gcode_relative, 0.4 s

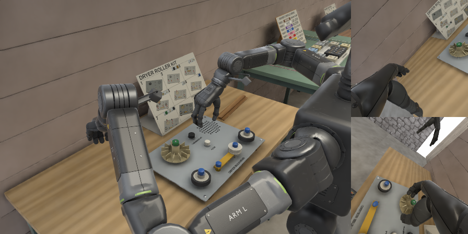R 407 -17 212, 0 0 -100, 27 96 0, 54, tips 14 12 125, 24 82 125, 6 82 125, -10 41 66, -21 39 59. L 438 380 304, 0 0 -100, -97 25 0, 96, tips 15 12 123, 21 -106 124, 4 -106 125, -13 -107 122, -28 -104 102. Base. Camera -80 734 774, 55 -65 -52, -76 -65 -1

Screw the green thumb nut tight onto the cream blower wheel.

M2
